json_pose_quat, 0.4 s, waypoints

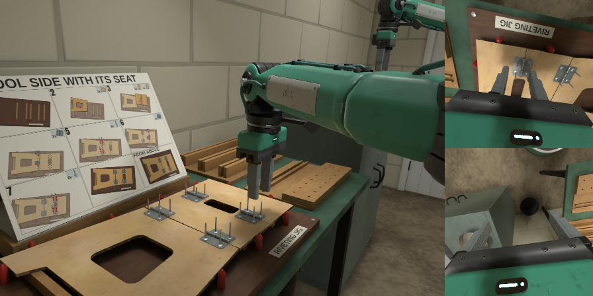R 458 -343 320, 0 0 -100, 0 100 0, 110. L 501 444 87, 0 -1 -100, 1 100 -1, 37. Base. Camera 218 972 338, 56 -78 -27, -81 -59 4
{"right": {"position": [0.458, -0.343, 0.320], "rotation": [0.001, 0.000, -1.000, 0.000], "gripper": 0.110}, "left": {"position": [0.501, 0.444, 0.087], "rotation": [0.001, 0.003, 1.000, -0.003], "gripper": 0.037}, "base": [0.000, 0.000, 0.000]}

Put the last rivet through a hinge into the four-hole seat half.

{"right": {"position": [0.458, -0.344, 0.320]}, "left": {"position": [0.518, 0.481, 0.166], "rotation": [0.003, 0.003, 1.000, -0.001], "gripper": 0.109}}
